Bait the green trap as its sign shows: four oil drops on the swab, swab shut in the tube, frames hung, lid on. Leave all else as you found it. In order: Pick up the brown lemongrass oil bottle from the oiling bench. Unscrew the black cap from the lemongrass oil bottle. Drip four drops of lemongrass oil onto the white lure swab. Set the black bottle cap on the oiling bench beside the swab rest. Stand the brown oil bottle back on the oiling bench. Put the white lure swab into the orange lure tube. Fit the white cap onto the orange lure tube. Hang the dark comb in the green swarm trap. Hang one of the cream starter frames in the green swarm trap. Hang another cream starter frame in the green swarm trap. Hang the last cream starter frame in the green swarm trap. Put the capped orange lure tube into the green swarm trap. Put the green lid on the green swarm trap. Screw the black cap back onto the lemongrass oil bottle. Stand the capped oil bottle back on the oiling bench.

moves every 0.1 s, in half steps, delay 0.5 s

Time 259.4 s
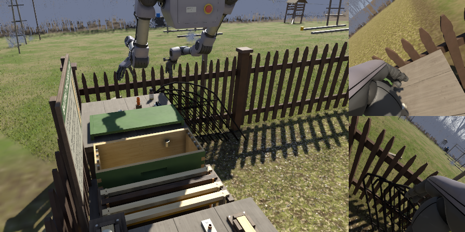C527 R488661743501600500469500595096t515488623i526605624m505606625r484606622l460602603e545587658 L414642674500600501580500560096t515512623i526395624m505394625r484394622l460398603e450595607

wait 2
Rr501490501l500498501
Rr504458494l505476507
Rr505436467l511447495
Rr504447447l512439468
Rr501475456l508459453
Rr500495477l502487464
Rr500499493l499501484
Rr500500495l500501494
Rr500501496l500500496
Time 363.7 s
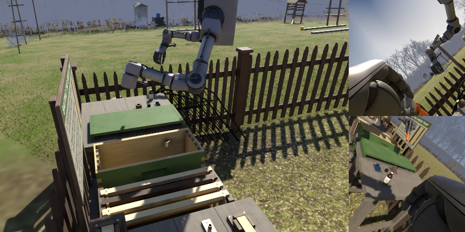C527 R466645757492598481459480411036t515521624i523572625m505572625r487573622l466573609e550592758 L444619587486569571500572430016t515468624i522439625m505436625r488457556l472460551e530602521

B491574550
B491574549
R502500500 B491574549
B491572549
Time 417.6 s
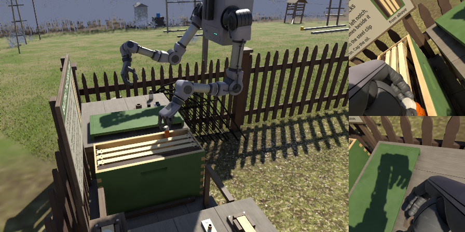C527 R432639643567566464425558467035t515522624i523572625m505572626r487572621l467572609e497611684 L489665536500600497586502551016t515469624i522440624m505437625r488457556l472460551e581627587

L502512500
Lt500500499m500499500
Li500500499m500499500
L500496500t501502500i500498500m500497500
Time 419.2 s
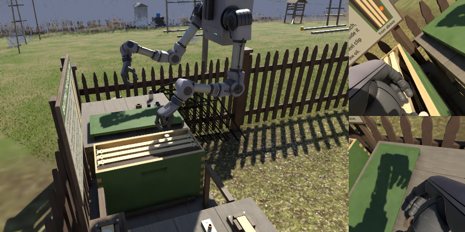C527 R432639643567566464425558467035t515522624i523572625m505572626r487572621l467572609e497611684 L486659536499600496596502526027t515474625i522433625m505433625r488459561l473462557e581626579

hold
Lt500504501i501494501m500498501r500500501
Lt500515502i502482502m500488502r500502513l500502506
Lt500529501i503470501m500478503r500489539l500499527
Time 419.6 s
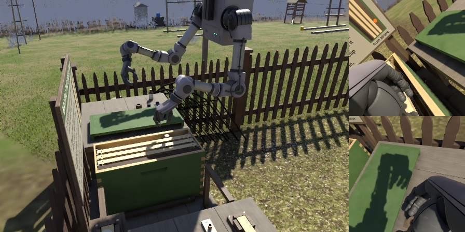C527 R432639643567566464425558467035t515522624i523572625m505572626r487572621l467572609e497611684 L485657535498600497598502517026t515474624i522433625m505433625r489460566l473463559e581625574

Lt500531499i503470498m500467500r497453554l496475547
Lt500525497m500474499r495436542l489445541
Li501490497m500482497r496451519l488441519
Lr497471500
Lr499488498l496482494
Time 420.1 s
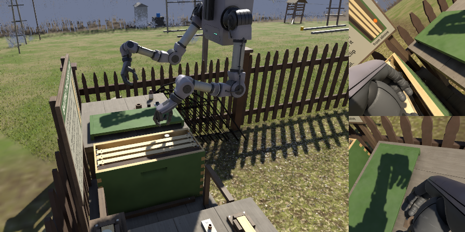C527 R432639643567566464425558467035t515522624i523572625m505572626r487572621l467572609e497611684 L485656535498600497598502518043t515482626i523422627m505426627r489462573l473464562e581625574

R500500500500502500500 L498500500500498500500t500499500i499505501m500501500r500497498l502509502
R499502494503510496500 L489500506510488500500t500495501i499509501m500505500r500505499l503516504
R498504489506518491500 L479500515520478500500t500492501i499512501m500509500r501510500l504520504
R498504487506522489500 L475500518525474498500t500490501i499511500m500511500r501510500l503514501
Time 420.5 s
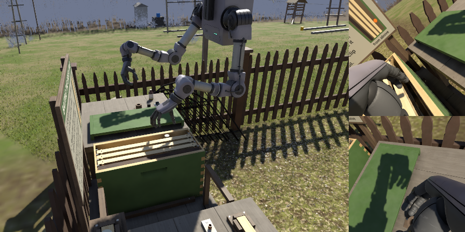C527 R432639643567566464425558467035t515522624i523572625m505572626r487572621l467572609e497611684 L485657535498600497598502518096t515511623i526396625m505396626r485403624l463411608e581625574

R498504487506524489500 L475500518525472498500t500489500i499511500m500511500r501511500l501505500
R498506487508524489500 L476500518525472498500t500489500i499511500m500511500r501511500l501504500
R498506487508524489500 L477502516525474498500t500489500i499511500m500511500r501511500l501503500
R498506487506524491500 L475502518525474498500t500489500i499511500m500511500r501511500
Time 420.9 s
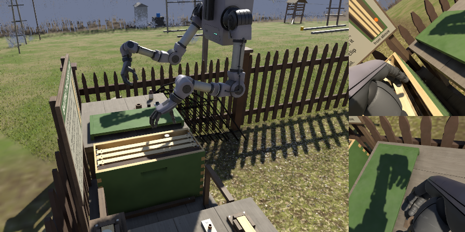C527 R432640643566565462425559471035t515522624i523572625m505572626r487572621l467572609e497611683 L484657537498600502597501524094t515509624i525402625m505397625r484400622l464416609e578625576

R500506490506524491500 L475500518523472498500t500488500i499511500m500511500r501511500
R500506490506524491500 L476500518523472496500t500489500i500505500m500511500r501506500
R500508488506522491500 L476502518523472496500t500491500i500504500m500505500r500505500
R500508486506524491500 L475502518523472498500t500497500m500505500r500504500
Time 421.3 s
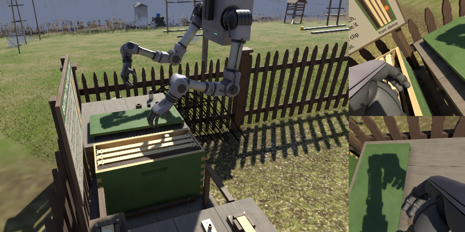C527 R431641640564561454427567488035t515522624i523572625m505572626r487572621l467572609e498611680 L479657541498598520590493543067t515496624i524416625m505411625r486413622l466425609e572625577

R498508487506524491500 L474502520523472498500t500501500i500501500m500501500
R498508487506524491500 L476504520523472496500t500494499i500505500m500503500
R498508487506524491500 L476504518523472494500t500499500i500501500m500501500
R500510488505524493500 L476502518523472496500t500495500i500502500m500502500
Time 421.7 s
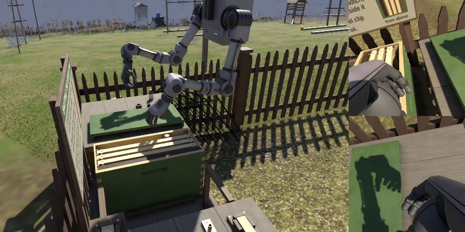C527 R431642637559559445431572503035t515522624i523572625m505572626r487572621l467572609e500611677 L473657546494593537579482558042t515482624i523427625m505424625r487424622l467428609e565625580

R500510488505524493500 L476502520523472496500t500501500i500498500
R500512488506524491500 L474504520521472494500
R500512488506524491500 L474504520521472494500
R500512490505524493500 L474502520521472494500
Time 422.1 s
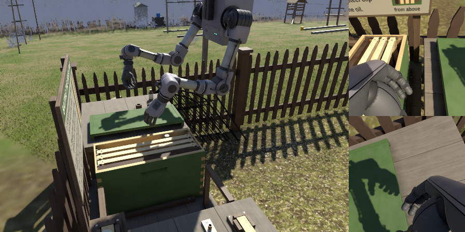C527 R430644633551557436439577520035t515522624i523572625m505572626r487572621l467572609e501611674 L467657551486584552563467570033t515477624i523430625m505428625r487428622l467428609e560624582

R500514488505526493500 L476504520522472492500
R500516488505526493500 L476506520520472489500
R498516487507524495500 L474506522520472489500
R500518488505524495500 L474506522520472489500
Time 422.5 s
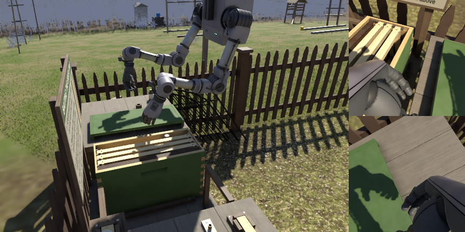C527 R430646631544557431448579532035t515522624i523572625m505572626r487572621l467572609e503612671 L462657555479577561548454575034t515478624i523429625m505429625r487428622l467428609e555622584

R500520486505526495500 L474506520520472487500
R500524488505526495500 L476506520519472485500
R498530487505524495500 L476508520517474483500
R499542492505522495500 L476510518518476481500
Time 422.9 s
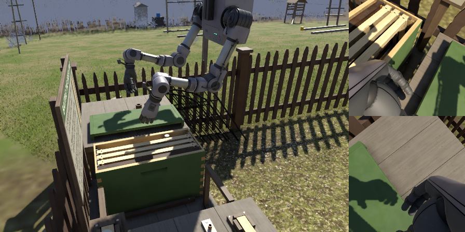C527 R430649628533558426459580544035t515522624i523572625m505572626r487572621l467572609e505612668 L456658560470568567528440575035t515478624i523428625m505429625r487428622l467428609e549620586

R499552494503518496500 L477514514516480478500
R501560494502514498500 L484528509513486474500
R500562498502510500500 L489542504508494475500
R500560502 L496558497504498487500
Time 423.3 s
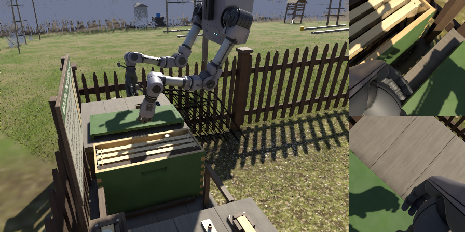C527 R429654625521560423472579554035t515522624i523572625m505572626r487572621l467572609e507612665 L450659565462562569505427568035t515478624i523428625m505429625r487428622l467428609e542617587

R497552506 L503564492500500498500
R499528506500500500500 L507542495
R499510504
hold
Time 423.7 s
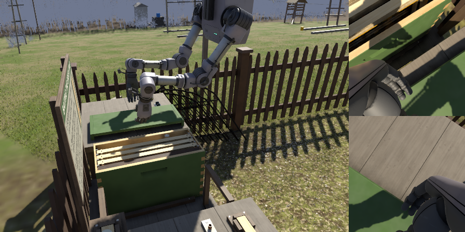C527 R428665624513561422481579558035t515522624i523572625m505572626r487572621l467572609e508612665 L446664568464560571484421559035t515478624i523428625m505429625r487428622l467428609e533612585

L500500500
R502504500 L500504500
R502522500 L500524502500498502500
R500540500 L500542502
